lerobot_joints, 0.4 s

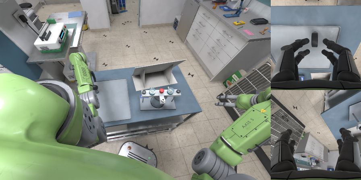R joints 20 -25 86 76 124 143 13, 494 -349 343, 41 -15 -90, 3 99 -15, 126, tips 18 -74 147, 18 74 147, -18 74 147, -18 -74 147. L joints 46 7 55 39 135 127 -61, 423 554 134, 0 0 -100, 86 51 0, 36, tips 19 26 147, 18 -26 146, -18 -26 147, -18 26 147. Torso joints 839. Base. Head 23 57. Camera 97 29 822, 50 21 -84, 39 -92 0
{"right_j1.pos": 20.4, "right_j2.pos": -25.1, "right_j3.pos": 86.0, "right_j4.pos": 75.7, "right_j5.pos": 123.6, "right_j6.pos": 143.3, "right_j7.pos": 13.1, "right_grip.pos": 100, "right_thumb_x.pos": 18.4, "right_thumb_y.pos": -73.9, "right_thumb_z.pos": 146.7, "right_index_x.pos": 18.4, "right_index_y.pos": 73.7, "right_index_z.pos": 146.7, "right_middle_x.pos": -18.4, "right_middle_y.pos": 73.7, "right_middle_z.pos": 146.7, "right_ring_x.pos": -18.4, "right_ring_y.pos": -73.7, "right_ring_z.pos": 146.7, "left_j1.pos": 46.4, "left_j2.pos": 7.2, "left_j3.pos": 54.7, "left_j4.pos": 39.5, "left_j5.pos": 135.4, "left_j6.pos": 126.6, "left_j7.pos": -60.5, "left_grip.pos": 29, "left_thumb_x.pos": 18.6, "left_thumb_y.pos": 26.2, "left_thumb_z.pos": 146.9, "left_index_x.pos": 18.4, "left_index_y.pos": -26.1, "left_index_z.pos": 146.5, "left_middle_x.pos": -18.4, "left_middle_y.pos": -25.8, "left_middle_z.pos": 146.6, "left_ring_x.pos": -18.4, "left_ring_y.pos": 26.0, "left_ring_z.pos": 146.9, "t1.pos": 839.2, "forward.pos": 0.0, "left.pos": 0.0, "turn_left.pos": 0.0, "pan.pos": 23.2, "tilt.pos": 57.2}

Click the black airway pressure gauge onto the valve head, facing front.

{"right_j1.pos": 20.4, "right_j2.pos": -25.1, "right_j3.pos": 86.0, "right_j4.pos": 75.7, "right_j5.pos": 123.6, "right_j6.pos": 143.3, "right_j7.pos": 13.1, "right_grip.pos": 100, "right_thumb_x.pos": 18.4, "right_thumb_y.pos": -73.8, "right_thumb_z.pos": 146.7, "right_index_x.pos": 18.4, "right_index_y.pos": 73.6, "right_index_z.pos": 146.7, "right_middle_x.pos": -18.4, "right_middle_y.pos": 73.6, "right_middle_z.pos": 146.7, "right_ring_x.pos": -18.4, "right_ring_y.pos": -73.6, "right_ring_z.pos": 146.7, "left_j1.pos": 46.4, "left_j2.pos": 6.9, "left_j3.pos": 54.1, "left_j4.pos": 39.9, "left_j5.pos": 136.0, "left_j6.pos": 125.7, "left_j7.pos": -60.0, "left_grip.pos": 29, "left_thumb_x.pos": 18.6, "left_thumb_y.pos": 26.3, "left_thumb_z.pos": 146.9, "left_index_x.pos": 18.4, "left_index_y.pos": -26.4, "left_index_z.pos": 146.4, "left_middle_x.pos": -18.4, "left_middle_y.pos": -26.4, "left_middle_z.pos": 146.5, "left_ring_x.pos": -18.4, "left_ring_y.pos": 26.1, "left_ring_z.pos": 147.0, "t1.pos": 839.2, "forward.pos": 0.0, "left.pos": 0.0, "turn_left.pos": 0.0, "pan.pos": 23.2, "tilt.pos": 57.2}
